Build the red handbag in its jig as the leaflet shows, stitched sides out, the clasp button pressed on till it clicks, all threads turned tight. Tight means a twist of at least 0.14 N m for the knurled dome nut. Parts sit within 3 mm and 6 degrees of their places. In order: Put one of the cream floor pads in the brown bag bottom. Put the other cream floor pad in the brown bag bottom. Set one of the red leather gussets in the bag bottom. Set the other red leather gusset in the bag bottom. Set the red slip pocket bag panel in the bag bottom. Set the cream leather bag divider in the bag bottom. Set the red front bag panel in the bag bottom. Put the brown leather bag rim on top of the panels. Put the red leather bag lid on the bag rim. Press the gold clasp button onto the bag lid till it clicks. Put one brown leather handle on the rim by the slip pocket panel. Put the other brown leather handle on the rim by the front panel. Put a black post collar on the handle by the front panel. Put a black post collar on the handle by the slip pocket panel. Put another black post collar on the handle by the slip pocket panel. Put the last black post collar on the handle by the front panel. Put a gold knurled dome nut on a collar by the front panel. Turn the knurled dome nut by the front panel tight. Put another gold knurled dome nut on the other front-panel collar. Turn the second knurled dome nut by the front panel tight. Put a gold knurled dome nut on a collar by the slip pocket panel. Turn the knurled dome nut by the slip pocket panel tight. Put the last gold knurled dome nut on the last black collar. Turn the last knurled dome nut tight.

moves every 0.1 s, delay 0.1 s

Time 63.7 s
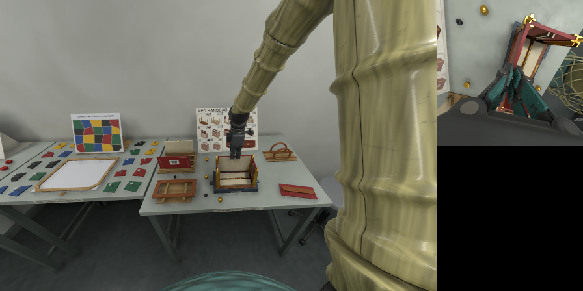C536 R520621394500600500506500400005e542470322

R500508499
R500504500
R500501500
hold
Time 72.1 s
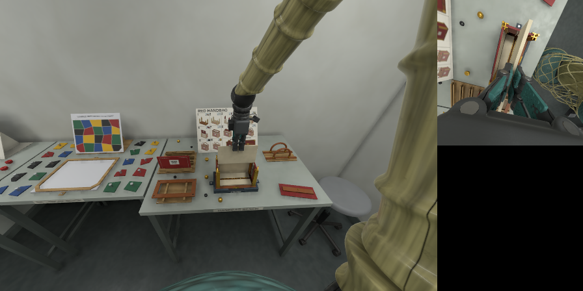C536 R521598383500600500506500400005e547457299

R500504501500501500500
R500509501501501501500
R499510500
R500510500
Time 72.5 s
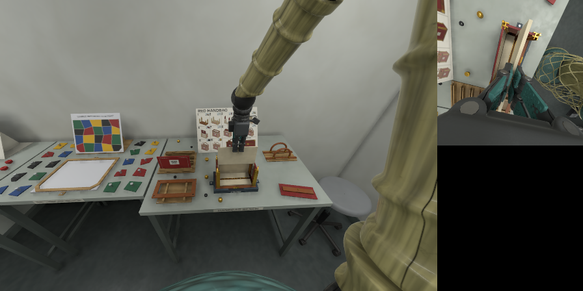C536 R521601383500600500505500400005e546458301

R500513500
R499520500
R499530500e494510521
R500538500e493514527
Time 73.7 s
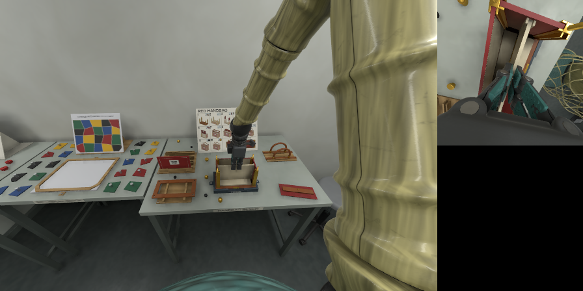C536 R521628383500600501506501400005e541469321

hold
R500501500500501500518
hold
R499501500500500500500
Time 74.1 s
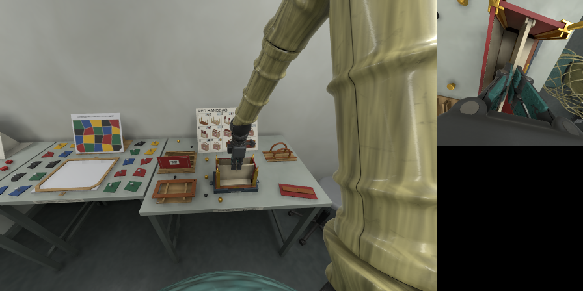C536 R521628383500600501505501400012e540469321

hold
R500498499
R500490499
R500481500
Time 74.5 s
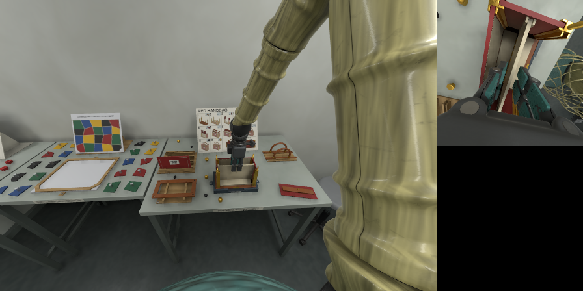C536 R521627383500600501505501400024e540469320

R499479500
R498480500e505492487
R490476503e502491485
R480471505e495491483
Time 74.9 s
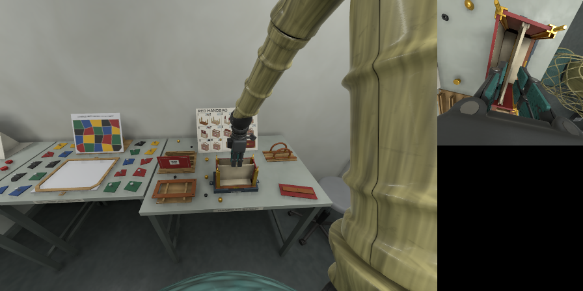C536 R519617383500600501505501400024e542464313

R465473508e483495487
R453481510e474500495
R447491513501500500500e468505502
R446497514501500500500e467509506
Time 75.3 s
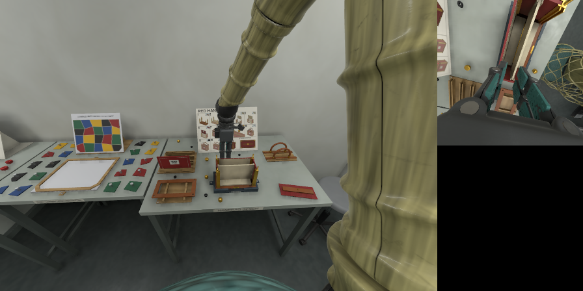C536 R501609388500600501505501400024e531464310

R446502513e466512509
R446504513e466514510
R446507513e466516511
R446508513501500500500e466517510
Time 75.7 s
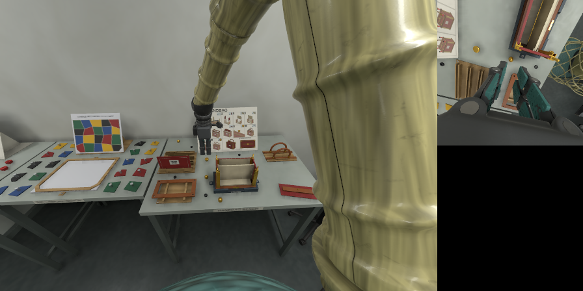C536 R477610394501600501505501400024e516470314

R446508513
R447508513
R446510513501500501500
R448511513502500501500e475523514
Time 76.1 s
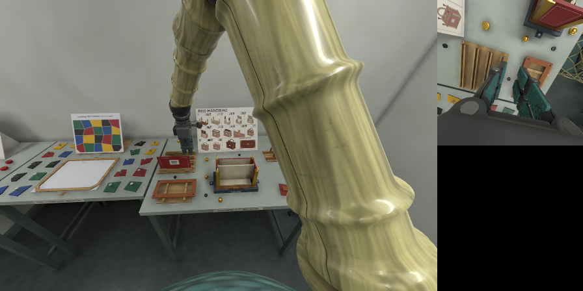C536 R453614400501600502505502400024e500480318

R454512511e485522518
R462513510e491521520
R476512507e497516517
R489510503e501509511
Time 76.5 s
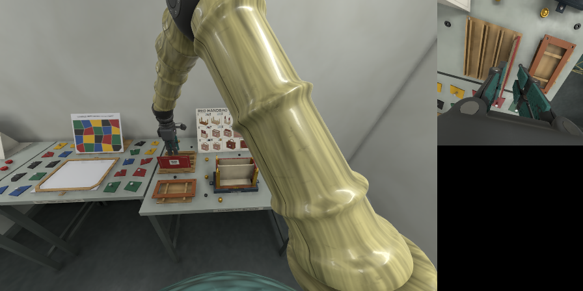C536 R437619403501600503505503400024e495488326

R497505501e503503506
hold
hold
hold
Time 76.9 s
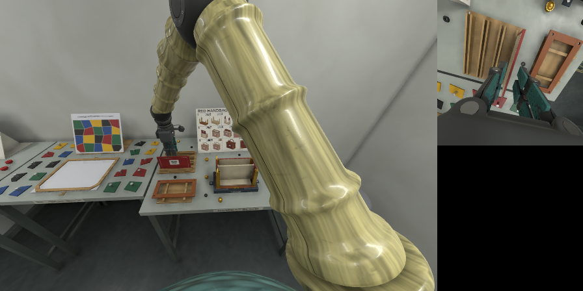C536 R436621404501600504505504400024e495490328

R500507499500499500500
R499515498
R499521499
R499522501501500500500
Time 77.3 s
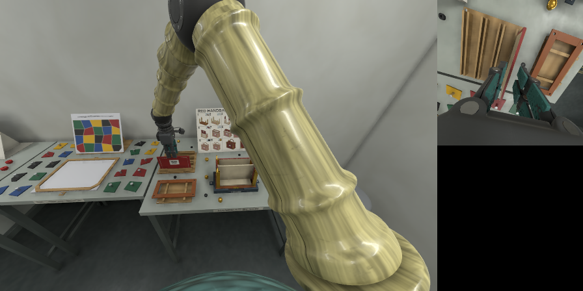C536 R436625404501600504506504400024e494491328

R500517500
R500510500
R500504500
hold
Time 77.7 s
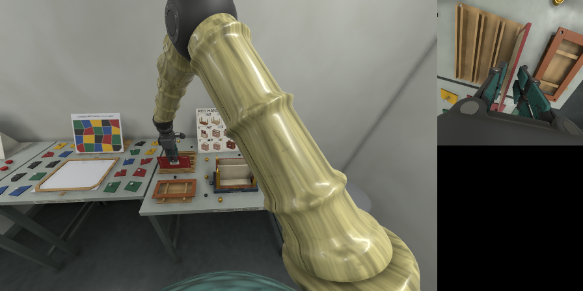C536 R436632404501600504506504400024e492494330

hold
R500500500500500500476
hold
hold
hold
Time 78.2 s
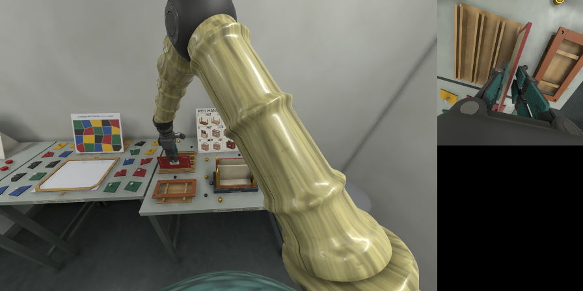C536 R436632404501600504506504400008e492495331

R500498499
R500489499
R500477499e509489494
R500465499
